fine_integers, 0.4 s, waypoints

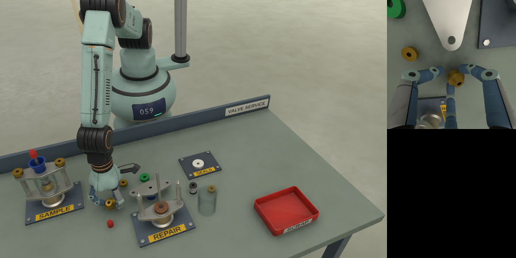R 482 -245 827, 1 0 -100, 80 -60 1, 35, tips 0 -24 144, 24 11 145, -24 11 145. Base. Camera 1126 -243 1566, -73 31 -61, 40 92 0
48187,-24509,82702,28065,13976,57,3500,0,-2415,14446,2366,1058,14514,-2391,1126,14541,0,0,0

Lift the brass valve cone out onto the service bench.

48187,-24509,81502,28024,13954,93,2135,0,-2715,14546,2116,1208,14464,-2091,1225,14491,-39,7,0
